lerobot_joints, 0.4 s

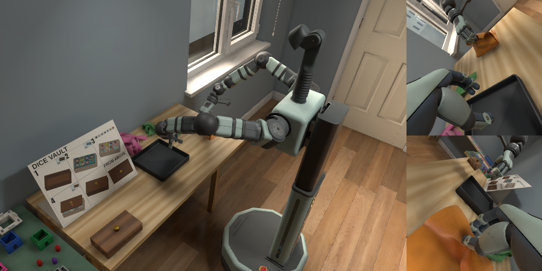R joints 107 15 28 80 -18 -29 -81, 534 -20 99, 0 17 -98, 9 98 17, 1, tips 14 33 103, 18 46 105, 4 46 105, -10 40 102. L joints 125 51 23 89 8 -40 -103, 517 287 143, 3 -8 -100, -35 93 -8, 44, tips 13 -11 104, 20 -68 105, 5 -68 105, -9 -34 55. Torso joints 734. Base. Camera -263 1276 1194, 41 -67 -62, -82 -57 8
{"right_j1.pos": 107.3, "right_j2.pos": 14.9, "right_j3.pos": 28.5, "right_j4.pos": 80.0, "right_j5.pos": -17.9, "right_j6.pos": -28.9, "right_j7.pos": -80.9, "right_grip.pos": 1, "right_thumb_x.pos": 13.8, "right_thumb_y.pos": 32.5, "right_thumb_z.pos": 103.5, "right_index_x.pos": 18.3, "right_index_y.pos": 45.8, "right_index_z.pos": 105.1, "right_middle_x.pos": 3.9, "right_middle_y.pos": 46.1, "right_middle_z.pos": 105.2, "right_ring_x.pos": -10.3, "right_ring_y.pos": 40.3, "right_ring_z.pos": 101.8, "left_j1.pos": 125.1, "left_j2.pos": 51.1, "left_j3.pos": 23.3, "left_j4.pos": 89.2, "left_j5.pos": 7.9, "left_j6.pos": -40.0, "left_j7.pos": -102.9, "left_grip.pos": 55, "left_thumb_x.pos": 12.7, "left_thumb_y.pos": -10.8, "left_thumb_z.pos": 104.2, "left_index_x.pos": 19.8, "left_index_y.pos": -67.7, "left_index_z.pos": 105.4, "left_middle_x.pos": 5.4, "left_middle_y.pos": -67.7, "left_middle_z.pos": 104.9, "left_ring_x.pos": -8.7, "left_ring_y.pos": -33.8, "left_ring_z.pos": 55.4, "t1.pos": 734.4, "forward.pos": 0.0, "left.pos": 0.0, "turn_left.pos": 0.0}

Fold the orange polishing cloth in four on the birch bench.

{"right_j1.pos": 104.8, "right_j2.pos": 19.5, "right_j3.pos": 27.2, "right_j4.pos": 79.4, "right_j5.pos": -21.9, "right_j6.pos": -30.9, "right_j7.pos": -83.9, "right_grip.pos": 0, "right_thumb_x.pos": 14.4, "right_thumb_y.pos": 45.4, "right_thumb_z.pos": 98.3, "right_index_x.pos": 16.7, "right_index_y.pos": 36.7, "right_index_z.pos": 101.9, "right_middle_x.pos": 3.7, "right_middle_y.pos": 41.5, "right_middle_z.pos": 102.8, "right_ring_x.pos": -10.2, "right_ring_y.pos": 40.7, "right_ring_z.pos": 102.5, "left_j1.pos": 125.1, "left_j2.pos": 51.1, "left_j3.pos": 23.3, "left_j4.pos": 89.2, "left_j5.pos": 7.9, "left_j6.pos": -40.0, "left_j7.pos": -102.9, "left_grip.pos": 55, "left_thumb_x.pos": 12.7, "left_thumb_y.pos": -10.7, "left_thumb_z.pos": 104.2, "left_index_x.pos": 19.8, "left_index_y.pos": -68.1, "left_index_z.pos": 105.4, "left_middle_x.pos": 5.4, "left_middle_y.pos": -67.2, "left_middle_z.pos": 104.9, "left_ring_x.pos": -8.7, "left_ring_y.pos": -33.8, "left_ring_z.pos": 55.5, "t1.pos": 734.4, "forward.pos": 0.0, "left.pos": 0.0, "turn_left.pos": 0.0}
